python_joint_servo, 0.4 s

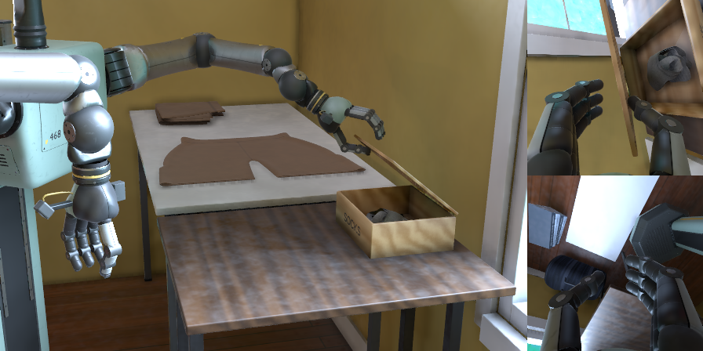R joints 136 61 -125 135 -80 21 4, 376 -288 175, -3 1 -100, -91 42 3, 31, tips 0 -25 145, 23 24 147, 0 24 146, -23 24 146. L joints 106 79 -106 109 -37 -25 111, 677 444 231, 84 4 -53, -53 -3 -85, 36, tips 0 28 145, 23 -26 146, 0 -26 147, -23 -26 147. Torso joints 636. Base. Camera 1016 -1192 677, -34 89 -31, 93 35 0
right.servo_j([2.374, 1.064, -2.185, 2.349, -1.391, 0.366, 0.062])
right.gripper.move(0.031)
right.move_thumb(0.000, -0.025, 0.145)
right.move_index(0.023, 0.024, 0.147)
right.move_middle(0.000, 0.024, 0.146)
right.move_ring(-0.023, 0.024, 0.146)
left.servo_j([1.850, 1.371, -1.852, 1.895, -0.638, -0.438, 1.943])
left.gripper.move(0.036)
left.move_thumb(0.000, 0.028, 0.145)
left.move_index(0.023, -0.026, 0.146)
left.move_middle(0.000, -0.026, 0.147)
left.move_ring(-0.023, -0.026, 0.147)
torso.move(0.636)
base.move(0.000, 0.000, 0.000)

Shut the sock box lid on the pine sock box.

right.gripper.move(0.032)
right.move_thumb(0.000, -0.026, 0.145)
right.move_index(0.023, 0.024, 0.146)
left.servo_j([1.743, 1.465, -1.901, 1.992, -0.398, -0.438, 1.778])
left.gripper.move(0.035)
left.move_thumb(0.000, 0.028, 0.146)
